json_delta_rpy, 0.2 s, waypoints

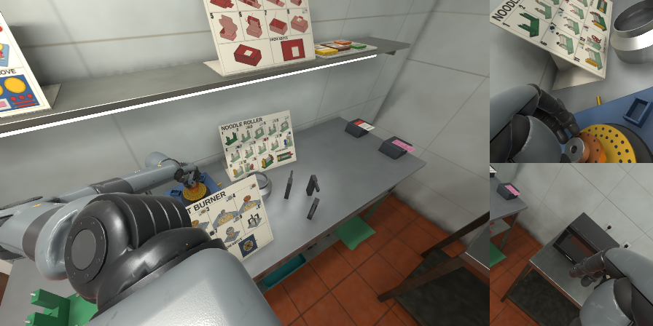R 511 -330 586, 0 0 -100, 100 0 0, 96, tips 17 -13 122, 29 106 123, 6 107 125, -18 107 121. L 232 669 119, -1 0 -100, -91 -42 1, 33, tips 17 -22 123, 26 -71 125, 6 -71 124, -13 -40 67. Base. Head 54 43. Camera 98 68 767, 43 60 -68, 81 -58 0

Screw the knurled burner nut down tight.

{"right": {"position": {"x": -0.2, "y": -0.1, "z": 0.1}, "thumb": {"thumb_x": 0.0, "thumb_y": 0.1, "thumb_z": 0.0}}, "left": {"position": {"x": -0.4, "y": -0.6, "z": -0.1}, "rotation": {"roll": 0.4, "pitch": -0.3, "yaw": -0.5}, "grip": 0.28, "thumb": {"thumb_x": 0.0, "thumb_y": -4.0, "thumb_z": 0.0}, "index": {"index_x": -1.0, "index_y": 6.0, "index_z": 0.0}, "middle": {"middle_x": 0.0, "middle_y": 5.0, "middle_z": 0.0}, "ring": {"ring_x": -0.2, "ring_y": 0.2, "ring_z": -0.2}}}
